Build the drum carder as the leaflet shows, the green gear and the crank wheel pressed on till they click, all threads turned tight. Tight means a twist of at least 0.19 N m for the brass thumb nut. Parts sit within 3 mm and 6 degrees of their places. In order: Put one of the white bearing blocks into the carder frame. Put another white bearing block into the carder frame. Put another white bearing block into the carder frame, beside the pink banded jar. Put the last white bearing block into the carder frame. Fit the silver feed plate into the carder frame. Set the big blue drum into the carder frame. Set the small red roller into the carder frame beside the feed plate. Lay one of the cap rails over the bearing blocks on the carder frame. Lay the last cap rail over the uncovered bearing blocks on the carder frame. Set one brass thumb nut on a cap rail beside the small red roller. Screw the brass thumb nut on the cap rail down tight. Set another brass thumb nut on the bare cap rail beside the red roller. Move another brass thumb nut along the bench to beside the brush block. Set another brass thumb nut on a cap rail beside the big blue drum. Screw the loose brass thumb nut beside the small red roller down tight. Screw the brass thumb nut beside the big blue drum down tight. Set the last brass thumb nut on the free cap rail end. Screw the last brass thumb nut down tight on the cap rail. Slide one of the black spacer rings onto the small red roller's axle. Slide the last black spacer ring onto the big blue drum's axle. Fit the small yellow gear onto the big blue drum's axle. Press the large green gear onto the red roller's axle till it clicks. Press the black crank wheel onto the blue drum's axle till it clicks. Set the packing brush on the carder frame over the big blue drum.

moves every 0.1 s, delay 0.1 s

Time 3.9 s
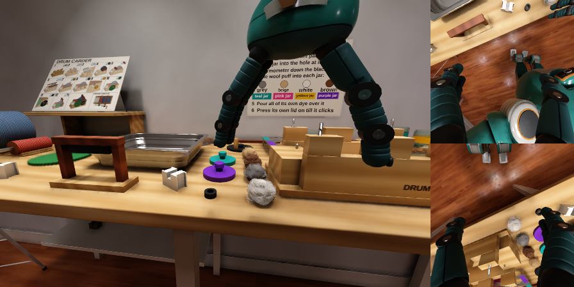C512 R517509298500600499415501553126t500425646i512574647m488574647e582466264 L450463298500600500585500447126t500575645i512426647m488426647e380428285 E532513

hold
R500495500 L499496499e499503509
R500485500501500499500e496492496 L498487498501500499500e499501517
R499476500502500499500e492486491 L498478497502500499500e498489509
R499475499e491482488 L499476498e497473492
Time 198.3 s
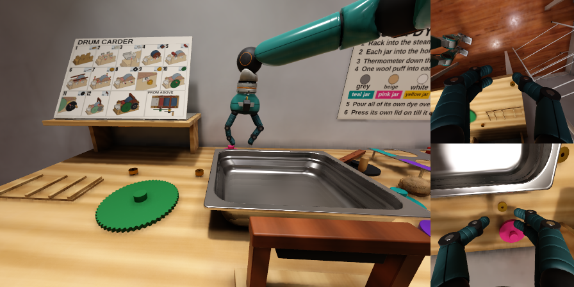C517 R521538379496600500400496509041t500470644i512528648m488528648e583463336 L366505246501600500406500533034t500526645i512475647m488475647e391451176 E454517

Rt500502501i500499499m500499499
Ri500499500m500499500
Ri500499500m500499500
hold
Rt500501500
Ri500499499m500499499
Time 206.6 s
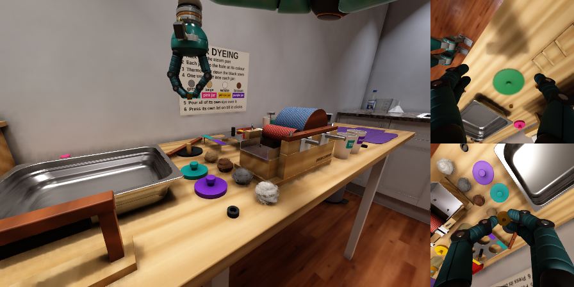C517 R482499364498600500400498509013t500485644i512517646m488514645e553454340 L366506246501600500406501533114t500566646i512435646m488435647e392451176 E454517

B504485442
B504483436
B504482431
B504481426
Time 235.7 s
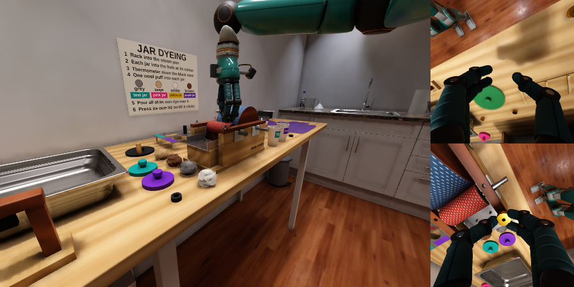C517 R507515368501600496530496405013t500485644i512516646m488514646e574460338 L352519208508600503406508468034t500526646i512475646m488475647e395455150 E454517

R497502500
R499501500
Rt500517493i500481491m500488495
hold
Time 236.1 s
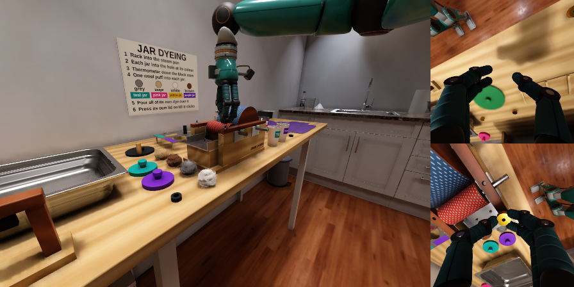C517 R506515368501600496530496405013t500485644i512516646m488514646e573461339 L352519208508600503406508468034t500526646i512475646m488475647e395455150 E454517

hold
hold
hold
Ri500483493
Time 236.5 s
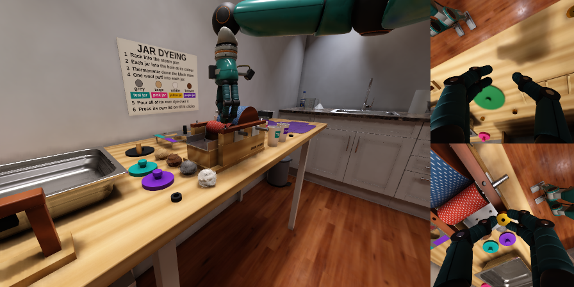C517 R506515368501600496530496405013t500484645i512515645m488513645e573461339 L352519208508600503406508468034t500526646i512475646m488475647e395455150 E454517

hold
R501500500
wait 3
R500501500
R500503500
R500504499
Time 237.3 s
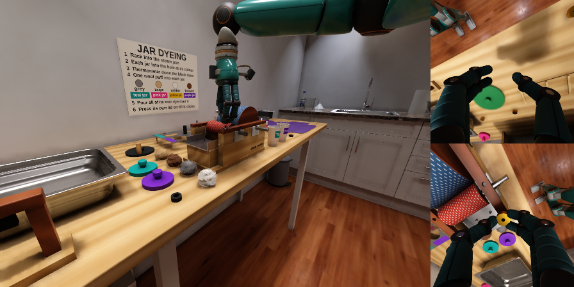C517 R506516368501600496530496405013t500484645i512515645m488513645e574461338 L352519208508600503406508468034t500526646i512475646m488475647e395455150 E454517

R500505499
R500505500
R500505500500503500500
R501503501500518500500
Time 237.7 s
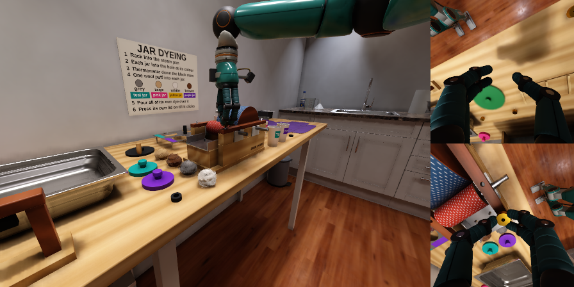C517 R506518368501600496530496405013t500484645i512515645m488513645e574462339 L352519208508600503406508468034t500526646i512475646m488475647e395455150 E454517

R502501501500535500500
R502501501499544500500
R502501501499547501500
R502501500499546500500e505495498
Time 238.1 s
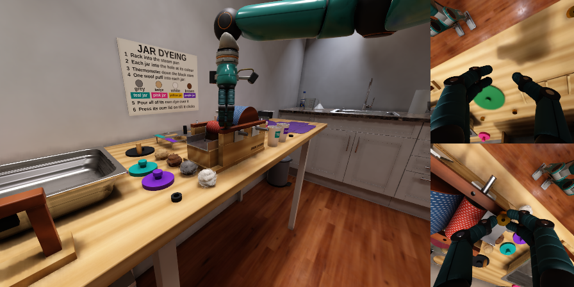C517 R506518368499600496479496402013t500484645i512515645m488513645e575462338 L352519208508600503406509468034t500526646i512475646m488475647e395455150 E454517

R502501500499546500500
R502501500499546500500
R502501499499546500500
R502501499499546500500
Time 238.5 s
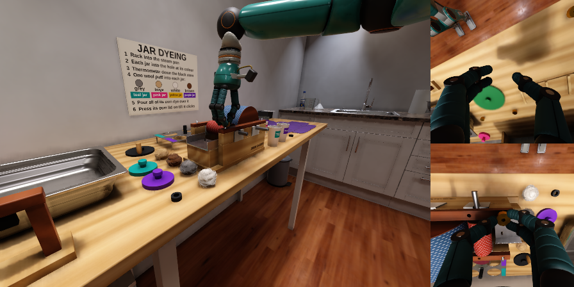C517 R507518368497600498417496444013t500485645i512515645m488513645e577460337 L352519208508600503406509468034t500526646i512475646m488475647e395455150 E454517

R502501499499543500500
R501501499500527500500
R501501499500510500500
hold
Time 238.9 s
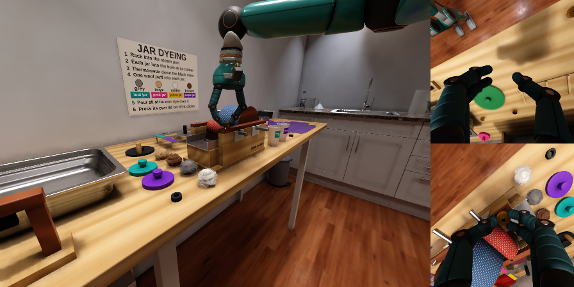C517 R507518368496600500402497482013t500485645i512516645m488513646e578460337 L352519208508600503406508468034t500526646i512475646m488475647e395455150 E454517

hold
Rt500514494i500487495m500491497
Rt500505498i500495498m500497499
Rt500499500i500501500m500501500
Rt500498500i500502500m500502500
Rt500496500i500503500m500503500
Rt500496500i500503500m500503500
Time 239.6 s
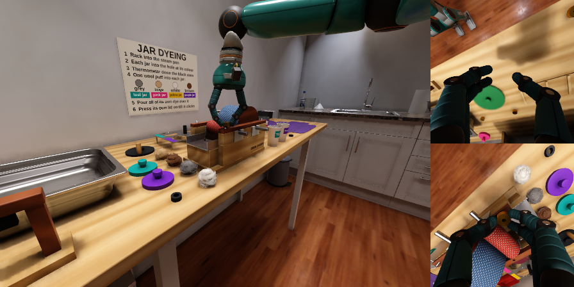C517 R507518368496600500402496483019t500482645i512519646m488517646e578460337 L352519208508600503406509468034t500526646i512475646m488475647e395455150 E454517

Rt500492500i500508500m500508500
Rm500509500
Ri500504500
Rm500503500
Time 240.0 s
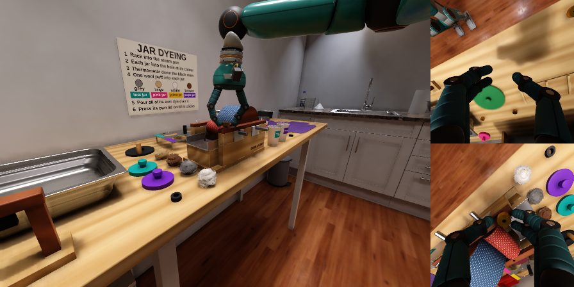C517 R507518367496600500402496482033t500475645i512525646m488525646e578460337 L352519208508600503406508468034t500526646i512475646m488475647e395455150 E454517

Ri500500501
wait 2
R493500499
R487499497
R489500494
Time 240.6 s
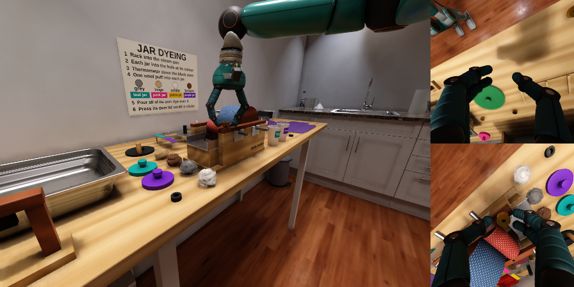C517 R505518367496600500402496482034t500474645i512525647m488526646e576460338 L352519208508600503406508468034t500526646i512475646m488475647e395455150 E454517

R495500492
R497500491t500503500
R496500491t500504500
R494500492t500505500
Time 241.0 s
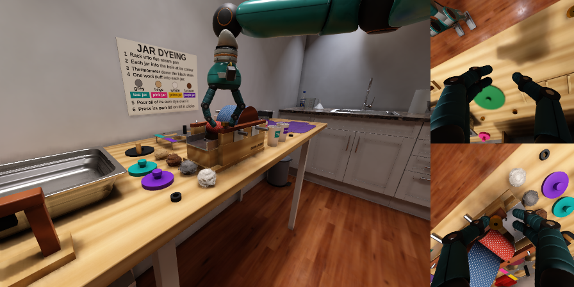C517 R503518364497600500402497482038t500470646i512525647m488526646e575460338 L352519208508600503406508468034t500526646i512475646m488475647e395455150 E454517

R492500494t500506499
R490500496t500507499
R489500498t500508499e491499502
R488500500t500508498e491498502
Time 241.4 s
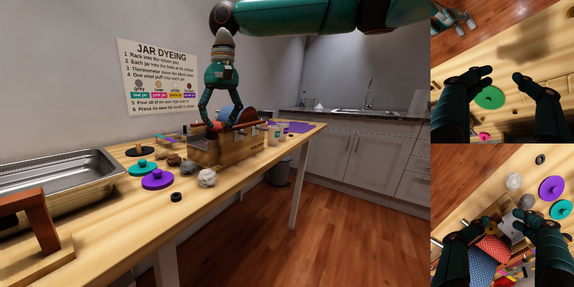C517 R500518362497600499402497483037t500471646i512525647m488526646e573460339 L352519208508600503406508468034t500526646i512475646m488475647e395455150 E454517

R488500504t500508498
R491501506t500503499
R493500509
R496500510t500499500
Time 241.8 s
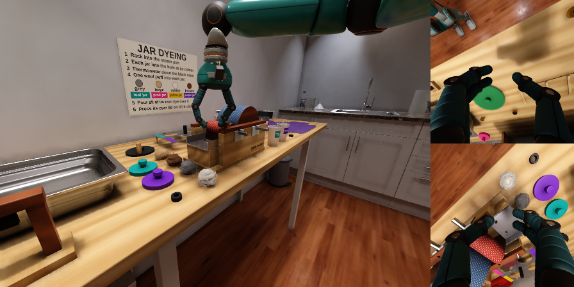C517 R496518364496600500402496482030t500479645i512525647m488526646e569461340 L352519208508600503406508468034t500526646i512475646m488475647e395455150 E454517

R498501509t500497501
R501501510t500496501
R503501510t500495501
R506501509t500494501
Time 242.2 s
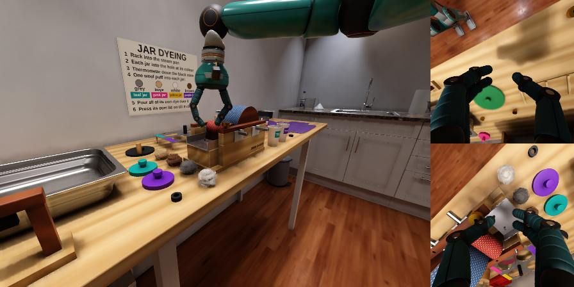C517 R496518368496600500402496482030t500479645i512525647m488526646e568461340 L352519208508600503406508468034t500526646i512475646m488475647e395455150 E454517

R508501507t500493501
R510501505
R512501502t500491502
R512501499t500490502
